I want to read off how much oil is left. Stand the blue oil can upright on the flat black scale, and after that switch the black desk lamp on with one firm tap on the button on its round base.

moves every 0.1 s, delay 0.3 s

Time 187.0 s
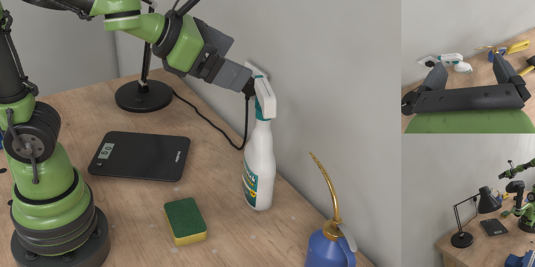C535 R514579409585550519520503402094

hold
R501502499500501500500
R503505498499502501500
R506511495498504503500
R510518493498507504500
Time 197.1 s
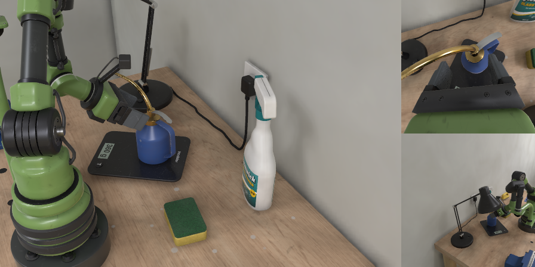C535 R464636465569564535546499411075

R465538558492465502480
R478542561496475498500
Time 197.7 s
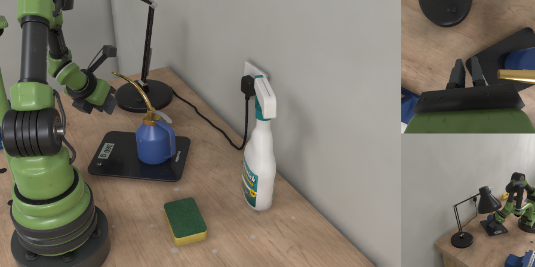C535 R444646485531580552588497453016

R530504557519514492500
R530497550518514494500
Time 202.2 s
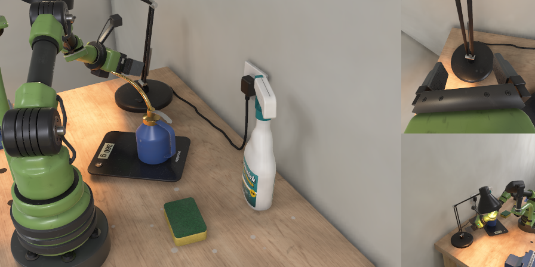C535 R451638526552553567579500439094

done
